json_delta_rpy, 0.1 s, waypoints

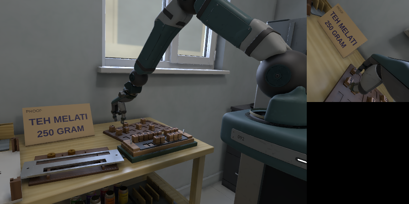R 187 -607 90, -4 -1 -100, 23 -97 0, 19, tips 15 23 124, 15 70 126, 6 44 74. Base. Camera 573 213 365, -56 -80 -20, -82 56 5

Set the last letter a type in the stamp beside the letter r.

{"arm": {"position": {"x": -0.2, "y": 1.1, "z": 0.8}, "rotation": {"roll": 0.0, "pitch": 0.1, "yaw": -0.1}, "thumb": {"thumb_x": 0.2, "thumb_y": -0.2, "thumb_z": 0.0}, "index": {"index_x": -0.1, "index_y": -0.2, "index_z": 0.0}, "middle": {"middle_x": -0.2, "middle_y": -0.7, "middle_z": -0.3}}, "base": {"forward": -154.8, "left": 0.0, "turn_left": 0.0}}
